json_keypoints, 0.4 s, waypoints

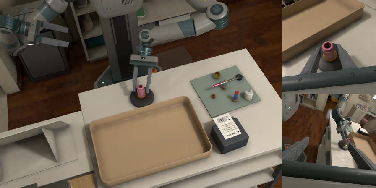R 347 -301 1155, 13 89 -44, 97 -4 22, 128. L 595 -16 944, 69 -33 -64, -44 -90 0, 52. Base. Camera 1557 -156 2189, -60 9 -80, 24 97 -8
{"right": {"points": [331.0, -407.7, 1207.4, 275.0, -298.1, 1138.5, 419.1, -303.6, 1171.7]}, "left": {"points": [512.4, 23.4, 1021.3, 579.2, -48.9, 943.8, 610.8, 16.1, 944.0]}, "base": [0.0, 0.0, 0.000]}

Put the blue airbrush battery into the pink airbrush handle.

{"right": {"points": [331.2, -407.6, 1207.3, 275.2, -298.1, 1138.4, 419.3, -303.6, 1171.5]}, "left": {"points": [518.0, 28.6, 1100.2, 585.9, -39.5, 1019.8, 614.2, 27.1, 1019.7]}, "base": [0.1, 0.0, 0.000]}
